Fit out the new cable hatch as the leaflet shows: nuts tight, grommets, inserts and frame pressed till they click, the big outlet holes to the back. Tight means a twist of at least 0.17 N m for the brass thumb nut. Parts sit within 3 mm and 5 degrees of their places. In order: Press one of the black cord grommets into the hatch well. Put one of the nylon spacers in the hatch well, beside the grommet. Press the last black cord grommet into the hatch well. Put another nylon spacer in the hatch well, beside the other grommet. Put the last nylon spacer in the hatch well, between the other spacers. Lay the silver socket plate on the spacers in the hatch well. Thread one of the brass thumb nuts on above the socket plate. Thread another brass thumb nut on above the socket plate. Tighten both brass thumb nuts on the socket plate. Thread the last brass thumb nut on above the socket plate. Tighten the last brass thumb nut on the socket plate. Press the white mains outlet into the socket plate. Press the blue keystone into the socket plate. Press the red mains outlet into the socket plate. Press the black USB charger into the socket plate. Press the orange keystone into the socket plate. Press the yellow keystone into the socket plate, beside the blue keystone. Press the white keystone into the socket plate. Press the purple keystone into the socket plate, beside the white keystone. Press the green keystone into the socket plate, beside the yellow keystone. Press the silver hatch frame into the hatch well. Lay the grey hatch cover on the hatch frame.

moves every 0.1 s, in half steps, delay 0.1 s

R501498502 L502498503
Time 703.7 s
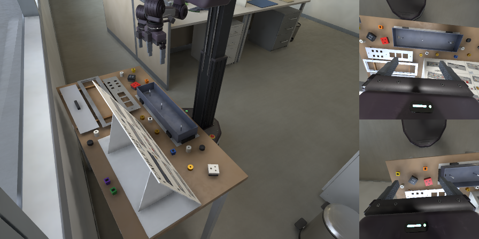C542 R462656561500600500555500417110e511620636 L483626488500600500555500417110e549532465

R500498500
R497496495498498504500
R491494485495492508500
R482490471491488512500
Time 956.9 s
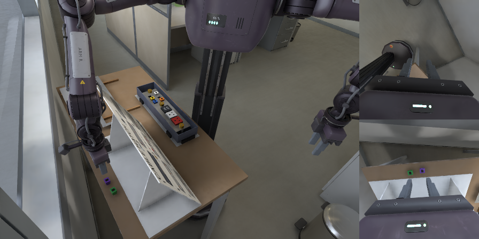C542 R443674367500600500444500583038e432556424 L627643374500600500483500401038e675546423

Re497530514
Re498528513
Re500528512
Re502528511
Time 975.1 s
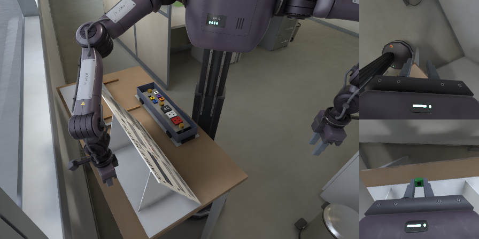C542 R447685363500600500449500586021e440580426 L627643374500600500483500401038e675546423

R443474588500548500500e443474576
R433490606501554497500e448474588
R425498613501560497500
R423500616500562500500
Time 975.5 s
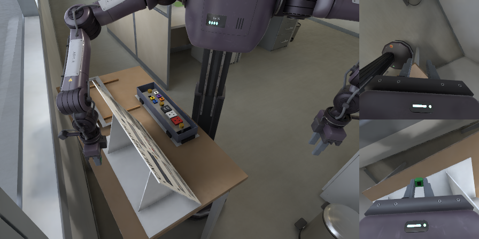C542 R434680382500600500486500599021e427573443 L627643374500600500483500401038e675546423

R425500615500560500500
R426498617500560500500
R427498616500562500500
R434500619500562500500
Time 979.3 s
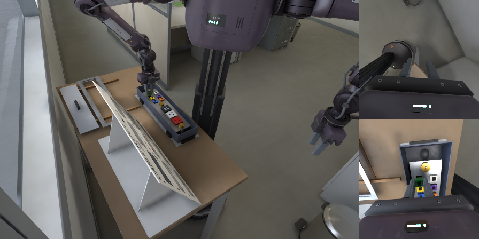C542 R472690504500600500583500555021e422567482 L627643374500600500483500401038e674545422

R498508501
R498504501
R500502500
hold
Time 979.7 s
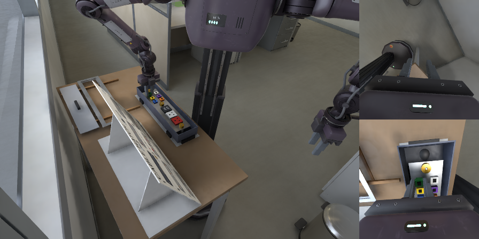C542 R472692504500600500583500555021e423568482 L627643374500600500483500401038e674545422

R503504501
hold
R502504503
R500504504
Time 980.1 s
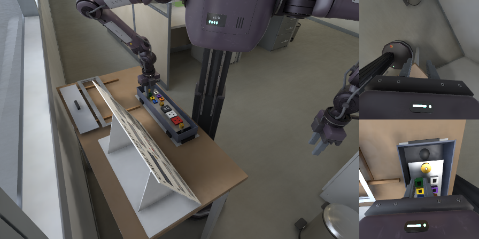C542 R472693504500600500583500555021e423569482 L627643374500600500483500401038e674545422

R500506504
R499508503
hold
hold
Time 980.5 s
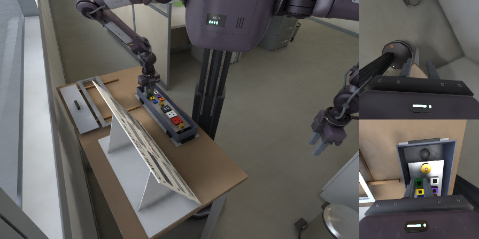C542 R472694504500600500583500555021e423570482 L627643374500600500483500401038e674545422

R499510503
R499514503
R499518503
R499520503
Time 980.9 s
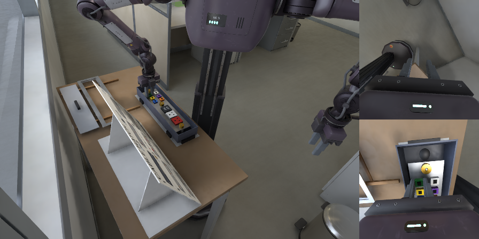C542 R472694504500600500583500555021e423570482 L627643374500600500483500401038e674545422

R499514503
R499514503500500500500
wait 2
R499510503
R501506502
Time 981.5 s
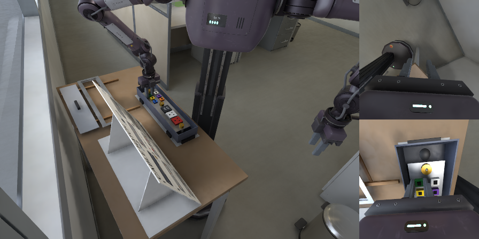C542 R472695504500600500583500555021e424571482 L627643374500600500483500401038e674545422

R501502502
R501498502
R501496502
hold
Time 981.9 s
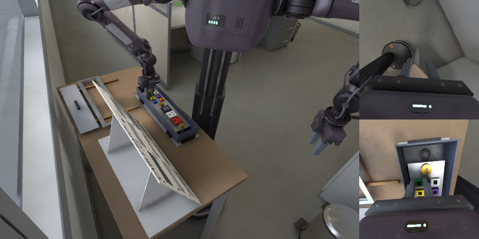C542 R472695504500600500583500555021e424571482 L627643374500600500483500401038e674546422

hold
R501496502500500500517
hold
hold
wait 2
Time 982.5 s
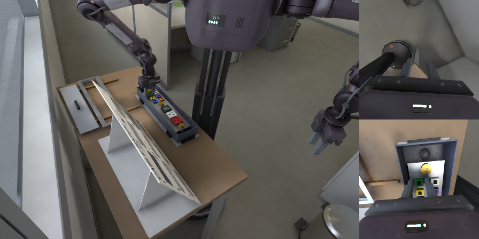C542 R472695504500600500583500555038e423570482 L627643374500600500483500401038e674545422

hold
R499494503
R499484503
R498468501
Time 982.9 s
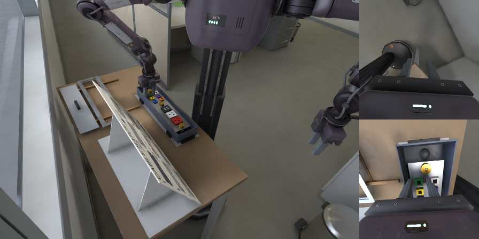C542 R472693504500600500583500555038e423569482 L627643374500600500483500401038e674545422

R495452499
R478448490500496500500
R453456477500488500500
R428466462498478501500
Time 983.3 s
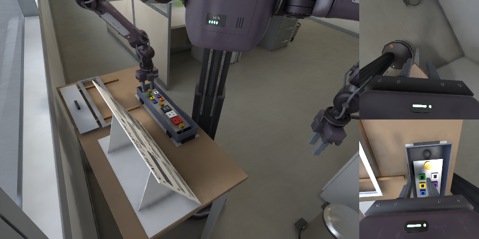C542 R469684502500600500582500557038e421561482 L627643374500600500483500401038e674545422

R406472452500472500500
R394470445500468500500
R392462441499466498500e513402513
R401448440499464498500e521404520
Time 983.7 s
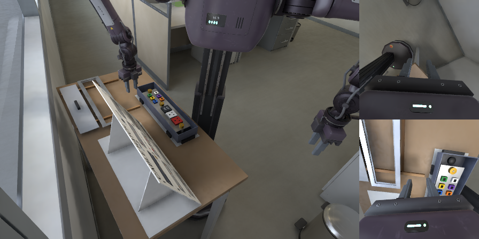C542 R445675489500600500564500576038e421534483 L627643374500600500483500401038e674545422

R414432439500466500500
R434418441500466500500
R449406442500466500500
R464406447500470500500
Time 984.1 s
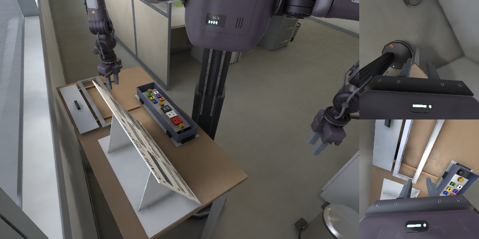C542 R429658476500600500542500591038e428513486 L627643374500600500483500401038e674545422

R474418457500476500500
R484440470500482500500
R491462482500488500500
R495480491500492500500
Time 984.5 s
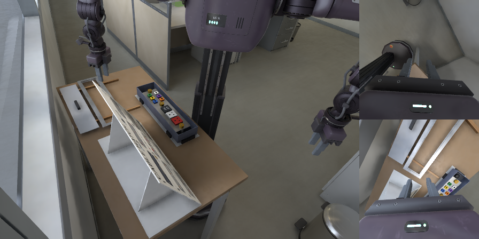C542 R425644469500600500529500596038e435502486 L627643374500600500483500401038e674545422

hold
R500500500
hold
hold
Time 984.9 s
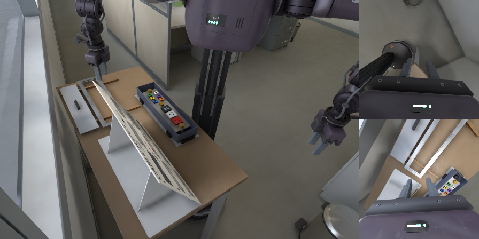C542 R424643468500600501526499596038e436500486 L627643374500600500483500401038e674546422

hold
hold
R502500503
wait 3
B499499497
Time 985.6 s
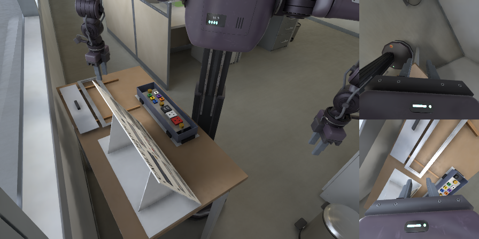C542 R424643468500600501526500596038e436501486 L627643374500600500483500401038e674545422

B496496489
B491492477
B486488465
R495502508497500499500 B481484454
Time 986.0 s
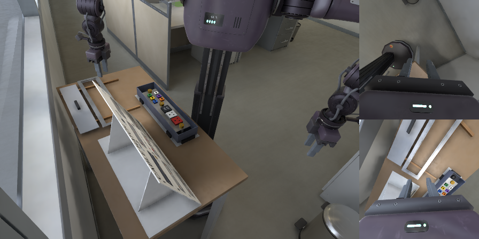C542 R422642479500600501533499595038e435500498 L619644372500600501477501403038e668546419

B478481445
B475479437
B472477431
B470476427
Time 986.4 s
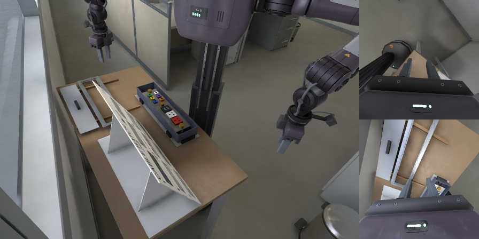C542 R418643512500600500547500588038e434500522 L594643374500600500461500408038e655546412

B469475425
B469475424
B470476426
B472477430
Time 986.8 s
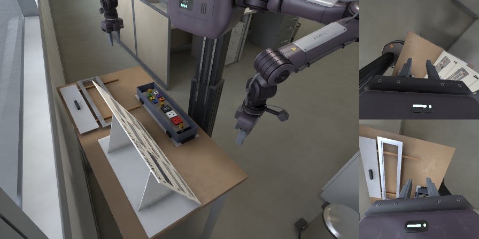C542 R422643557500600500566500575038e440500563 L562643383500600500441500419038e630546406

B474479436
B477481444
B481484453
B486488463
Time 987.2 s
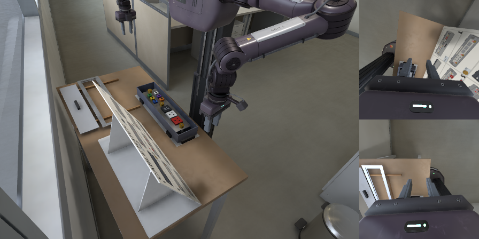C542 R433643593500600500579500561038e453501597 L538643395500600500427500432038e607545405

B491491475
B495495487
hold
hold
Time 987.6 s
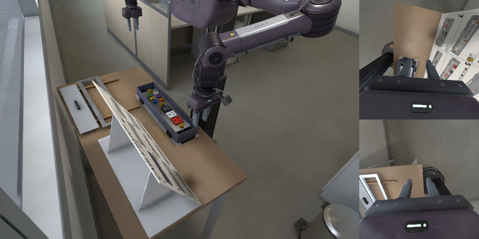C542 R439643604500600500583500555038e460501610 L530643401500600500422500437038e598545406

hold
hold
hold
hold
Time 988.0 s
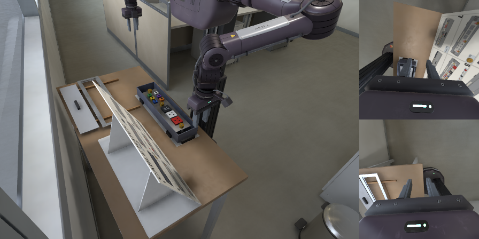C542 R439643603500600500583500556038e460501610 L531643400500600500423500437038e598545406

hold
hold
hold
hold
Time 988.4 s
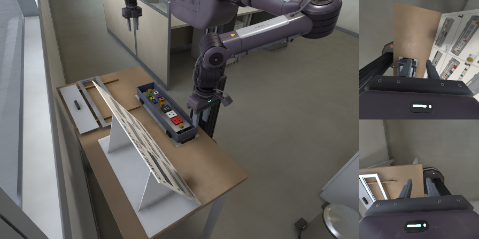C542 R439643604500600500583500556038e460501610 L531643400500600500423500437038e598545406

R503502501 L503502501
R504510502e500512500 L503510501e499510498
R502522503e500524500 L501522502e499524498
R501534502e500536500 L501532502e499534498
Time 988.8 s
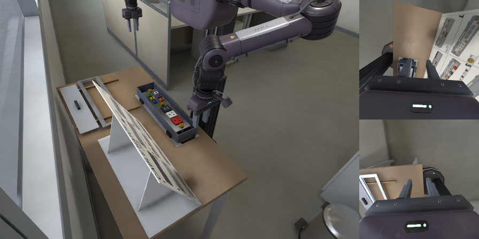C542 R439645604500600500583500556038e460503610 L531646400500600500423500437038e598548406

R500544500e497544502 L503542501e497540499
R502552499e493552504 L501552502e496542498
R503546501e497546502 L501548502e496542498
R501538502e500540500 L501538502e500542500
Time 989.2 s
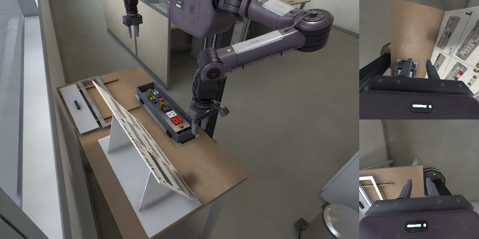C542 R439655604500600500583500556038e459511611 L531655400500600500423500437038e597555405

R501536502e500538500 L503536501e500538500
R501536502e500538500 L503536501e499536498
R503538501e500540500 L503538501e497538499
R501540502e500540500 L503540501e499540498
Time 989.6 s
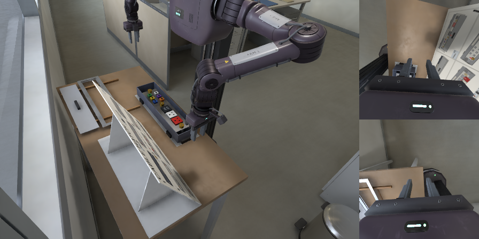C542 R439665604500600500583500556038e459522611 L531665400500600500423500437038e598566405

R503540501e499540498 L500540500e499542498
R503538501e499540498 L501538502e499542498
R501538502e500540500 L503538501e500540500
R501538502e500540500 L503538501e499538498
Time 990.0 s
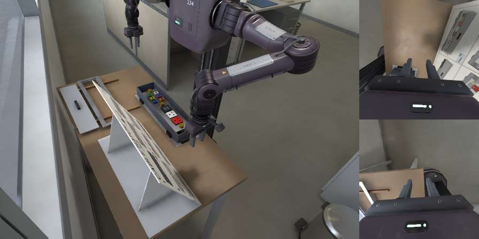C542 R439673604500600500583500556038e459529611 L531673400500600500423500437038e598573405

R503540501e500542500 L501540502e497538499
R503540501e500542500 L501540502e497542499
R501538502e500540500 L501538502e500542500
R501530502e503534498 L503530501e501538502
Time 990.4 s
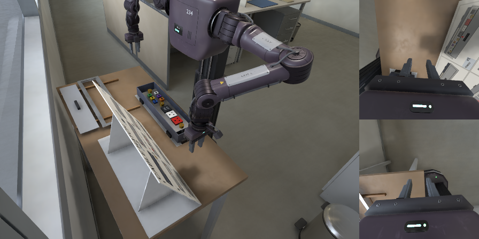C542 R439683604500600500583500556038e459540611 L531683400500600500423500437038e598584405

R501520502e507522496 L503518501e503530501
R503508501 L502508499e500516500
L503502501
hold
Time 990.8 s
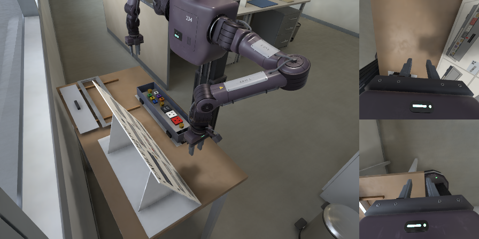C542 R439685604500600500583500556038e460543610 L531685400500600500423500437038e598588406

hold
hold
R492496491500500500504
R480492479
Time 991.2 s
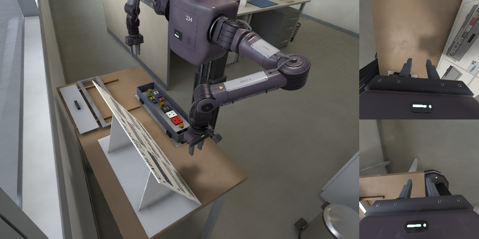C542 R439685604500600500583500556038e460543610 L531685400500600500423500437038e598588406

R464492459
R447496439
R425498419
R411500402
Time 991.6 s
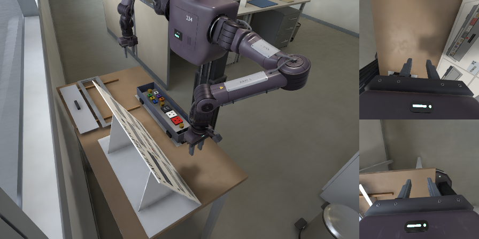C542 R429684593500600500583500556042e458545610 L531686400500600500423500437038e598588406

R404502395
R406500398
R425498419
R447498439
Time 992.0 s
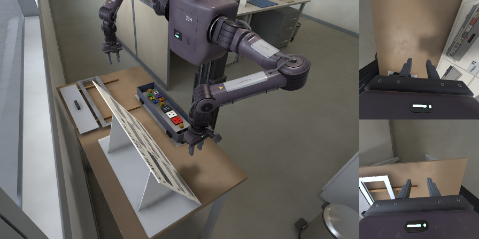C542 R406684568500600500583500555042e443567613 L531686400500600500423500437038e598588406

R456498450
R457498451
R461500458e488646496
R469502467e490618483
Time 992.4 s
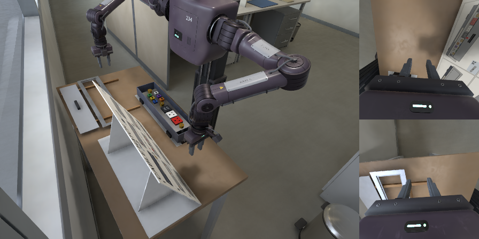C542 R398684559500600500583500555042e440584614 L531685400500600500423500437038e599588406

R474502469500498500500e483572473
R476500468e476536468
R476498468e468510463
R474498469e472506465
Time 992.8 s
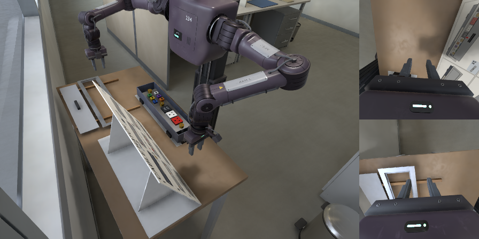C542 R391684551501600500583500556042e436602609 L531686400500600500423500437038e598588406

R471500468e473508463
R460506457e464508447
R447510443e459514431
R455512452e465510437
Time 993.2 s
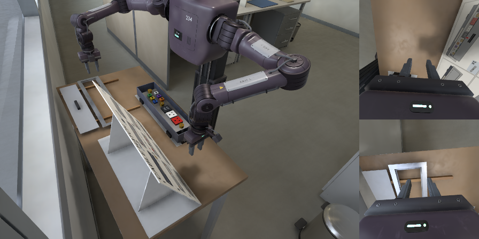C542 R383685542501600500583500556042e429603600 L531686400500600500423500437038e598588406

R473510470e476500456
R489504486
hold
hold
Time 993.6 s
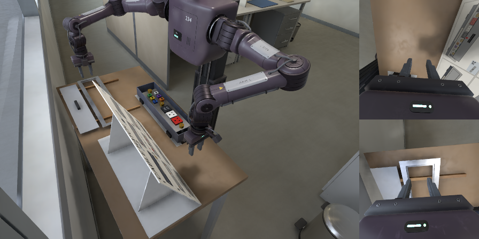C542 R377687536501600500583500556042e424603591 L531686400500600500423500437038e599588406

R501498502
L500500500
hold
hold
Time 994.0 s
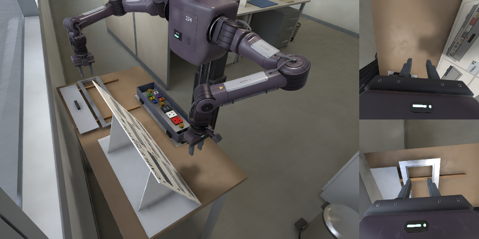C542 R377687536500600500583500556042e424603591 L531686400500600500423500437038e599588406

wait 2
R502498499
Re492484491
Re490472492
Re495478496
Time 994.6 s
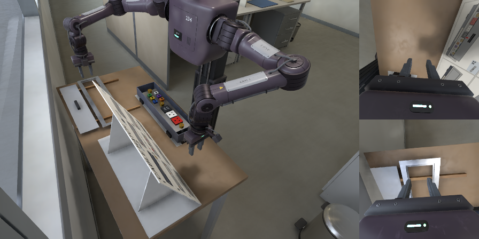C542 R377687536500600500583500556042e424602590 L531686400500600500423500437038e599588406

R502498503e494480494
Re494476494
Re492476491
Re491474489
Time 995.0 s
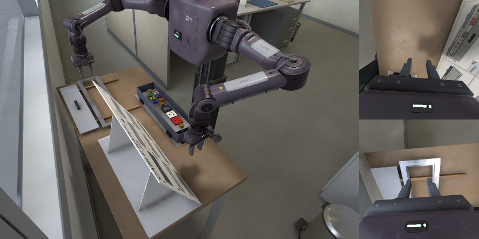C542 R377687536500600500583500556042e423597590 L531686400500600500423500437038e598588406

Re495478491
Re494476490
Re493474488
Re493474488
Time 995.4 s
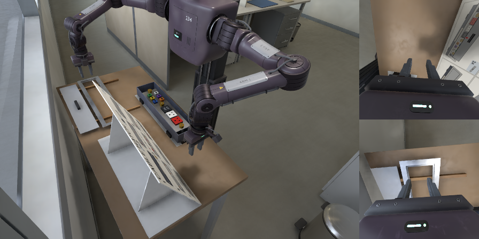C542 R377687536500600500583500556042e422591589 L531685400500600500423500437038e599588406

Re496476486
hold
hold
hold
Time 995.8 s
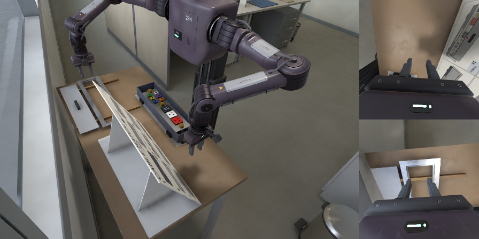C542 R377687536500600500583500556042e421586587 L531686400500600500423500437038e598588406

hold
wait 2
R510498489
R521498476
R536500455
